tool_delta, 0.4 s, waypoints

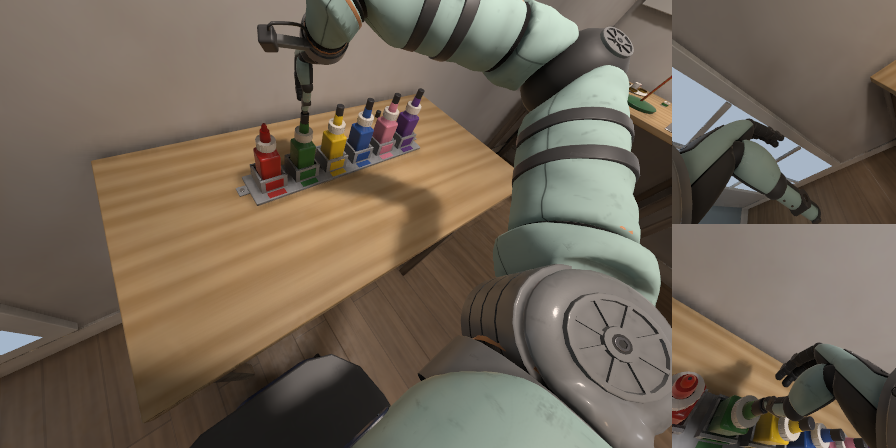R -19 240 428, 0 100 0, -23 0 97, 25, tips 14 20 105, 18 58 105, 4 58 105. L -487 122 -44, 0 100 0, 77 0 -64, 81, tips 13 10 103, 18 -89 104, 3 -90 105. Base. Camera 407, 14 82 55, 99 -17 0

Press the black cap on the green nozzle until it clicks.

R498505513500501501499t498501500i500500500m500499500 L501499500500499501500 B500500500
